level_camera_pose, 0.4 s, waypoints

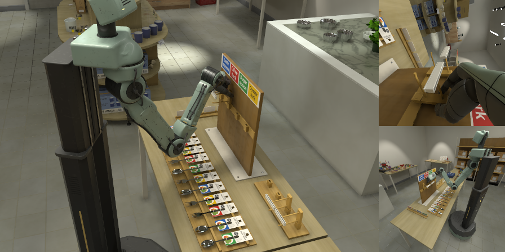R 214 874 1615, 66 72 22, -25 -6 97, 12, tips 16 34 147, 22 77 151, 8 54 76, -14 52 67. Base. Camera 1201, 1 55 83, 100 -2 0
R554718654566572522475494597012t500500500i500500500m500500500r500500500 B500500500

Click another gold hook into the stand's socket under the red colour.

R552717653566572522475494597023t504493501i498508500m500500509r500498508
